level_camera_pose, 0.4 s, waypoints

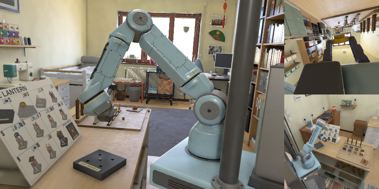R -117 268 887, 16 56 81, -99 5 17, 40. Base. Camera 413, 1 19 98, 100 -4 0
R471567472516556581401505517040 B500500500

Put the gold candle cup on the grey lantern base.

R472579439521556580403501524031
